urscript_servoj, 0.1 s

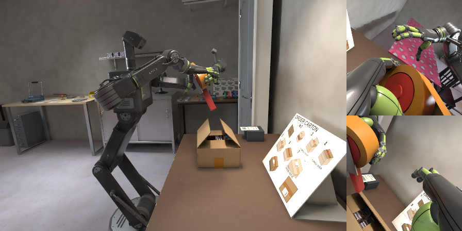R joints 77 76 -50 116 101 -56 8, 459 -234 423, 21 34 -92, 77 52 37, 96, tips 16 -36 106, 21 130 107, 4 130 108, -13 131 104, -31 125 83. L joints 78 17 -50 68 128 -85 23, 447 -37 454, -84 -44 -33, -49 87 9, 96, tips 16 10 123, 22 -111 120, 5 -108 125, -12 -105 122, -28 -102 104. Torso joints 466. Base. Camera 521 -1235 528, -20 95 -23, 98 19 -7
servoj([1.3390, 1.3254, -0.8807, 2.0258, 1.7655, -0.9780, 0.1450]) # right
rq_move(0) # right
set_thumb([0.016, -0.036, 0.106]) # right
set_index([0.021, 0.130, 0.107]) # right
set_middle([0.004, 0.130, 0.108]) # right
set_ring([-0.013, 0.131, 0.104]) # right
set_little([-0.031, 0.125, 0.083]) # right
servoj([1.3531, 0.2990, -0.8705, 1.1824, 2.2396, -1.4817, 0.4022]) # left
rq_move(0) # left
set_thumb([0.016, 0.010, 0.123]) # left
set_index([0.022, -0.111, 0.120]) # left
set_middle([0.005, -0.108, 0.125]) # left
set_ring([-0.012, -0.105, 0.122]) # left
set_little([-0.028, -0.102, 0.104]) # left
set_torso([0.466])
set_base([0.000, 0.000, 0.0000])

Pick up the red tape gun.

servoj([1.3460, 1.3153, -0.8657, 2.1302, 1.7264, -0.9622, 0.1067]) # right
set_thumb([0.015, -0.036, 0.106]) # right
servoj([1.3400, 0.3454, -0.8652, 1.2166, 2.2567, -1.4252, 0.5524]) # left
rq_move(18) # left
set_thumb([0.011, -0.020, 0.124]) # left
set_index([0.019, -0.077, 0.126]) # left
set_middle([0.006, -0.086, 0.126]) # left
set_ring([-0.010, -0.095, 0.124]) # left
set_base([0.000, 0.000, 0.0001])
